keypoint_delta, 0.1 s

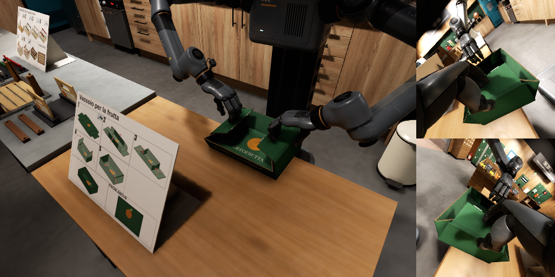R 37 541 744, 15 98 -13, 73 -20 -66, 43, tips 17 18 123, 26 78 125, 6 77 125, -15 76 121. L 206 541 602, -16 98 12, 79 20 -58, 42, tips 17 -18 123, 26 -77 125, 6 -76 125, -15 -76 121. Base. Camera 642, -4 66 75, 100 7 0

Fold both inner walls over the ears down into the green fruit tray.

R505480497483496516478510521t500500500i500500500m500500499r500501500 L502480501526496482517510488t500499500i500499500m500500500r500500500 B500500500
